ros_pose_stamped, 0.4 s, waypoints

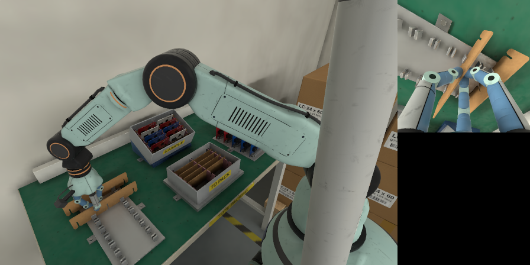R 496 355 51, 1 0 -100, 100 -2 1, 0, tips 0 -10 146, 5 4 146, -6 4 146. Base. Camera -73 442 627, 59 -59 -54, -71 -70 -1
pose: {position: {x: 0.4957, y: 0.3549, z: 0.0510}, orientation: {x: 0.715, y: 0.699, z: 0.002, w: 0.001}}
gripper: {position: 0.0000}
thumb: {thumb_x: 0.0000, thumb_y: -0.0098, thumb_z: 0.1462}
index: {index_x: 0.0055, index_y: 0.0039, index_z: 0.1462}
middle: {middle_x: -0.0058, middle_y: 0.0040, middle_z: 0.1459}
base: {forward: 0.0000, left: 0.0000, turn_left: 0.000}

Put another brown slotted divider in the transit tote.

pose: {position: {x: 0.4958, y: 0.3549, z: 0.0658}, orientation: {x: 0.715, y: 0.699, z: 0.002, w: 0.001}}
gripper: {position: 0.0319}
thumb: {thumb_x: 0.0000, thumb_y: 0.0167, thumb_z: 0.1294}
index: {index_x: -0.0252, index_y: -0.0150, index_z: 0.1184}
middle: {middle_x: 0.0226, middle_y: -0.0129, middle_z: 0.1196}
base: {forward: -0.0001, left: -0.0001, turn_left: 0.000}
